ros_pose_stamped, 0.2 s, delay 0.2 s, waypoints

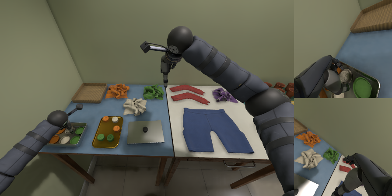R 606 -76 323, 0 0 -100, 100 0 0, 96, tips 15 -12 123, 21 106 124, 4 106 125, -13 107 122, -28 104 102. L 515 459 25, 0 0 -100, -58 -82 0, 29, tips 15 -16 125, 15 -76 125, 6 -44 67, -10 -41 60, -22 -40 55. Base. Head 0 43. Camera 133 1 634, 73 1 -68, 1 -100 0
right_pose: {position: {x: 0.6059, y: -0.0761, z: 0.3226}, orientation: {x: -0.707, y: -0.707, z: 0.000, w: 0.000}}
right_gripper: {position: 0.0960}
right_thumb: {thumb_x: 0.0149, thumb_y: -0.0120, thumb_z: 0.1231}
right_index: {index_x: 0.0211, index_y: 0.1056, index_z: 0.1242}
right_middle: {middle_x: 0.0039, middle_y: 0.1063, middle_z: 0.1253}
right_ring: {ring_x: -0.0126, ring_y: 0.1067, ring_z: 0.1216}
right_little: {little_x: -0.0282, little_y: 0.1043, little_z: 0.1022}
left_pose: {position: {x: 0.5145, y: 0.4595, z: 0.0246}, orientation: {x: 0.953, y: -0.302, z: 0.001, w: 0.000}}
left_gripper: {position: 0.0291}
left_thumb: {thumb_x: 0.0152, thumb_y: -0.0159, thumb_z: 0.1246}
left_index: {index_x: 0.0152, index_y: -0.0762, index_z: 0.1252}
left_middle: {middle_x: 0.0061, middle_y: -0.0438, middle_z: 0.0670}
left_ring: {ring_x: -0.0097, ring_y: -0.0408, ring_z: 0.0604}
left_little: {little_x: -0.0217, little_y: -0.0401, little_z: 0.0546}
base: {forward: 0.0000, left: 0.0000, turn_left: 0.000}
head: {pan: 0.009, tilt: 0.754}

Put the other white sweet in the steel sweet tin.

right_pose: {position: {x: 0.6059, y: -0.0764, z: 0.3219}, orientation: {x: -0.707, y: -0.707, z: 0.000, w: 0.000}}
left_pose: {position: {x: 0.5147, y: 0.4597, z: 0.0450}, orientation: {x: 0.952, y: -0.306, z: 0.001, w: -0.002}}
left_gripper: {position: 0.0293}
left_thumb: {thumb_x: 0.0152, thumb_y: -0.0169, thumb_z: 0.1246}
left_index: {index_x: 0.0153, index_y: -0.0756, index_z: 0.1252}
left_middle: {middle_x: 0.0061, middle_y: -0.0438, middle_z: 0.0724}
left_ring: {ring_x: -0.0097, ring_y: -0.0398, ring_z: 0.0636}
left_little: {little_x: -0.0207, little_y: -0.0388, little_z: 0.0588}
